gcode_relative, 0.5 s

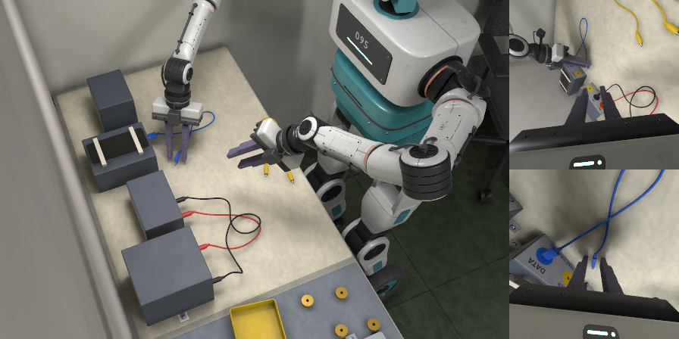R 559 -197 19, 22 26 -94, -78 63 0, 30. L 469 -1 178, 45 -54 -71, -45 55 -71, 30. Base. Camera 874 779 1354, -29 -50 -81, -88 48 2

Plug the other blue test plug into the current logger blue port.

T1 G91 G1 X-6.3 Y6.5 Z10.0 A0.0 B0.0 C0.0 S0.0
